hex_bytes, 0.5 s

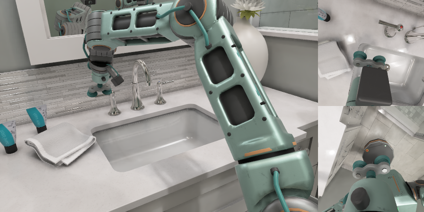R 509 139 564, 0 100 0, 95 0 -30, 40. L -204 258 774, -24 88 41, 88 2 47, 40. Camera 1261, -2 38 93, 100 4 0

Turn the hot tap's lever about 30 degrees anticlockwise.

800800800800800800000BF57A59987BA9407EE000
